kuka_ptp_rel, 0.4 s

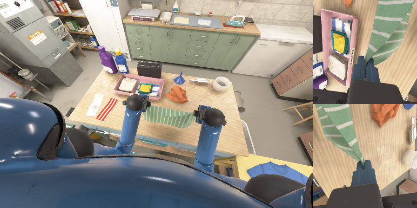R joints -11 -3 145 -6 -111 -82, 434 -173 276, 52 -1 -85, 85 -2 52, 2. L joints -14 -3 144 -8 -110 -81, 438 156 273, 52 0 -85, -85 1 -52, 5. Torso joints 840. Base. Camera 98 15 851, 52 11 -85, 21 -98 0

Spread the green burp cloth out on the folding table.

R: PTP_REL {A1 -0.03, A2 0.05, A3 -0.06, A4 -0.02, A5 0.00, A6 0.02}
R: GRIP(0.3)
L: PTP_REL {A1 0.06, A2 0.02, A3 -0.05, A4 0.05, A5 0.02, A6 -0.03}
L: GRIP(0.0)
